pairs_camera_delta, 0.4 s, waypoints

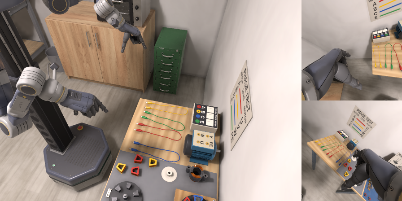R -231 44 783, 8 59 80, 100 -8 -3, 72, tips 15 -12 123, 16 105 124, 6 43 74, -10 40 67, -21 39 59. L -85 -262 1025, 2 75 66, -96 20 -20, 72, tips 15 12 123, 16 -105 124, 6 -43 74, -10 -40 66, -22 -39 60. Base. Camera 1743, 1 -67 -74

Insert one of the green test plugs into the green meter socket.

R: position x=+2 y=+2 z=+0 rotation rx=+0.1 ry=-0.1 rz=+0.1 grip=-1 thumb thumb_x=+0 thumb_y=+0 thumb_z=+0 index index_x=+0 index_y=+0 index_z=+0 middle middle_x=+0 middle_y=+0 middle_z=+0 ring ring_x=+0 ring_y=+0 ring_z=+0 little little_x=+0 little_y=+0 little_z=+0 | L: position x=+2 y=+2 z=-1 rotation rx=+0.1 ry=-0.1 rz=+0.0 grip=-1 thumb thumb_x=+0 thumb_y=+0 thumb_z=+0 index index_x=+0 index_y=+0 index_z=+0 middle middle_x=+0 middle_y=+0 middle_z=+0 ring ring_x=+0 ring_y=+0 ring_z=+0 little little_x=+1 little_y=+0 little_z=+0 | base forward=+85 left=-18 turn_left=+2.0
